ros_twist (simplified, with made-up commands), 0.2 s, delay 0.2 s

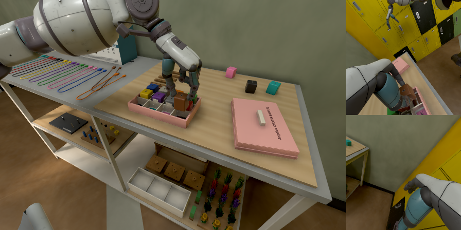R 635 -538 248, 0 0 -100, 100 0 0, 119, tips 21 -14 152, 30 130 154, 6 130 155. L 588 304 123, 2 -3 -100, -25 97 -3, 19, tips 21 -30 153, 23 -84 155, 9 -55 80. Base. Head 40 39. Camera 246 55 379, 59 50 -63, 64 -77 0

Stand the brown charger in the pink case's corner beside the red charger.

right_twist: {linear: {x: 0.000, y: 0.000, z: 0.000}, angular: {x: 0.00, y: 0.00, z: 0.00}}
right_gripper: {position: 0.119}
right_thumb: {thumb_x: 0.000, thumb_y: 0.000, thumb_z: 0.000}
right_index: {index_x: 0.000, index_y: 0.000, index_z: 0.000}
right_middle: {middle_x: 0.000, middle_y: 0.000, middle_z: 0.000}
left_twist: {linear: {x: 0.000, y: 0.000, z: -0.007}, angular: {x: 0.00, y: 0.00, z: 0.00}}
left_gripper: {position: 0.004}
left_thumb: {thumb_x: 0.000, thumb_y: 0.000, thumb_z: 0.000}
left_index: {index_x: 0.000, index_y: 0.000, index_z: 0.000}
left_middle: {middle_x: 0.000, middle_y: 0.000, middle_z: 0.000}
cmd_vel: {linear: {x: 0.000, y: 0.000}, angular: {z: 0.00}}
head: {pan: 0.00, tilt: 0.00}
